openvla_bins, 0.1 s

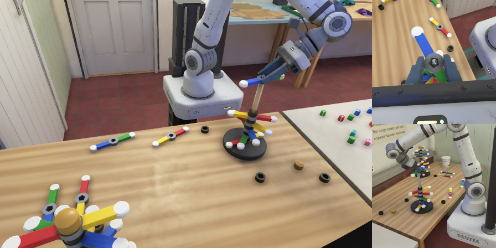R 246 -148 743, -74 53 41, -3 -63 78, 35. Base. Camera 1522, 5 -78 -63

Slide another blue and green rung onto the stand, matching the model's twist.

128 138 136 128 128 128 69 128 128 128
